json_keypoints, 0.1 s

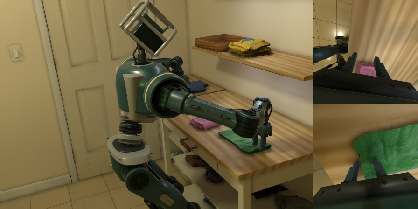R 464 -239 803, -1 7 -100, -2 100 7, 41. L 337 313 913, 9 0 -100, 100 -1 9, 50. Base. Camera -376 -1358 1524, 30 89 -33, 93 -35 -9
{"right": {"points": [465.1, -247.6, 923.1, 464.0, -269.8, 801.3, 463.1, -208.5, 805.6]}, "left": {"points": [326.4, 313.7, 1032.2, 372.4, 312.9, 915.9, 302.6, 313.5, 909.5]}, "base": [0.0, 0.0, 0.000]}

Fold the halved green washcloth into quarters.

{"right": {"points": [464.9, -247.3, 923.1, 464.0, -269.5, 801.2, 463.0, -208.2, 805.6]}, "left": {"points": [326.3, 313.7, 1032.2, 372.3, 313.0, 915.9, 302.6, 313.5, 909.4]}, "base": [-0.1, 0.1, 0.000]}
